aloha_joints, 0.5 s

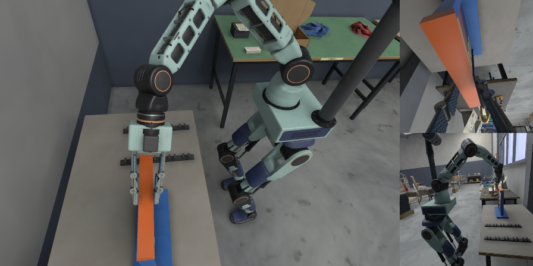R joints 17 46 57 93 -17 33 -57, 567 353 307, 16 58 -80, -98 4 -17, 35. Torso joints 367. Base. Camera 519 610 838, -17 -63 -76, -98 18 7
[0.289, 0.810, 0.999, 1.618, -0.292, 0.577, -0.998, 0.26, 0.367, 0.000, 0.000, 0.000]

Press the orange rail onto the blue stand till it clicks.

[0.263, 0.827, 0.983, 1.565, -0.291, 0.623, -0.991, 0.00, 0.367, 0.000, 0.000, 0.000]
